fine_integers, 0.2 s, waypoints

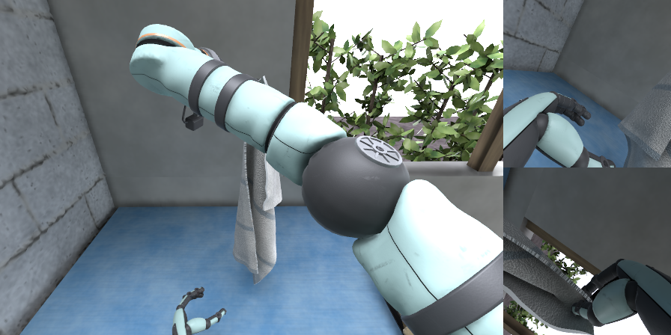R 603 -13 1412, 26 -93 -26, 96 27 0, 0, tips 15 32 104, 18 43 104, 3 38 105. L 441 95 976, 74 -62 -27, -65 -76 0, 60, tips 13 -3 105, 18 -76 105, 3 -76 105. Base. Head 0 26. Camera 106 1 1500, 88 0 -47, 0 -100 0
60320,-1271,141244,11668,15430,-8951,0,1523,3215,10422,1755,4348,10430,343,3839,10507,44095,9495,97634,20851,-7604,15767,5985,1276,-332,10501,1798,-7574,10543,315,-7580,10527,0,0,0,16,4490

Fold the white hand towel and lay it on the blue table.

60286,-1300,141187,11917,15312,-8837,0,1977,7188,7801,1551,1930,8920,483,2475,9581,44091,9492,97639,20849,-7604,15769,6032,1287,-376,10498,1795,-7596,10541,317,-7602,10529,-1,-9,-3,20,4490
